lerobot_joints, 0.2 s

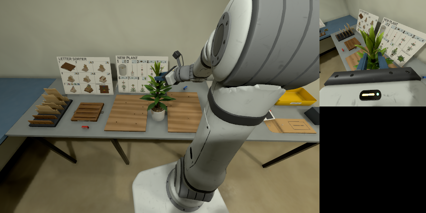R joints 23 2 132 87 51 53, 533 -12 344, 69 55 -46, 63 -78 1, 30. Torso joints 485. Base. Camera -1 130 739, 63 -17 -75, -26 -97 0
{"j1.pos": 22.9, "j2.pos": 2.4, "j3.pos": 131.9, "j4.pos": 87.4, "j5.pos": 51.1, "j6.pos": 53.3, "grip.pos": 27, "t1.pos": 484.8, "forward.pos": 0.0, "left.pos": 0.0, "turn_left.pos": 0.0}

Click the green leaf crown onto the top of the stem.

{"j1.pos": 23.2, "j2.pos": 2.3, "j3.pos": 132.0, "j4.pos": 87.1, "j5.pos": 51.3, "j6.pos": 53.3, "grip.pos": 27, "t1.pos": 484.8, "forward.pos": 0.1, "left.pos": 0.0, "turn_left.pos": 0.0}
